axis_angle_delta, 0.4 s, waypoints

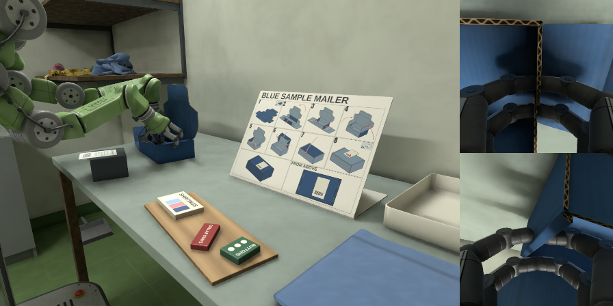R 536 -77 869, 67 2 -74, -23 96 -18, 7, tips 19 -9 132, 18 14 128, -18 5 130, -18 -5 130. L 545 146 825, 1 -1 -100, 7 100 0, 0, tips 18 8 129, 18 -6 129, -18 -7 130, -18 7 130. Base. Camera 27 -1114 1141, 57 78 -27, 80 -60 -2

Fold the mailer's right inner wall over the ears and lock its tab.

right position: 0.1 0.0 -1.5; rotation: -0.40 0.91 0.04 13.5; gripper: 0.0; thumb: -0.1 1.6 -1.2; index: 0.0 -1.7 -0.9; middle: 0.0 -2.2 -1.7; ring: 0.0 2.2 -1.7
left position: 0.0 0.0 -0.3; rotation: 0.08 0.47 -0.88 0.6; thumb: 0.0 -1.3 -0.8; index: 0.0 2.1 -1.7; middle: 0.0 2.1 -1.5; ring: 0.0 -2.2 -1.6
base: 0.0 0.0 0.0
